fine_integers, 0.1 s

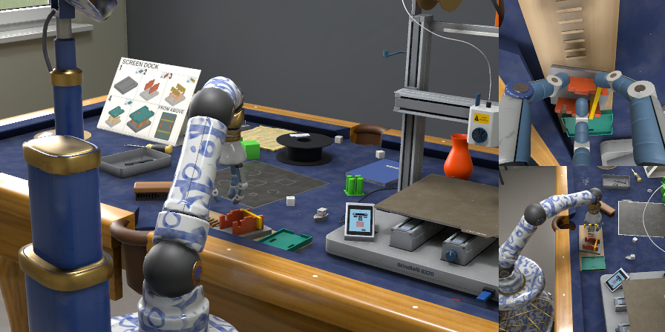R 474 327 91, -2 -1 -100, 89 -46 -1, 35, tips 0 -25 146, 22 13 146, -22 13 147. Base. Camera -801 -1188 794, 63 71 -30, 75 -66 1
47397,32685,9126,-26868,-16275,290,3478,0,-2534,14646,2179,1273,14642,-2218,1279,14712,0,0,0

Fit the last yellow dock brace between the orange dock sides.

46543,36343,8997,-28812,-12650,225,3515,0,-2488,14704,2177,1281,14629,-2232,1274,14706,14,-7,-1
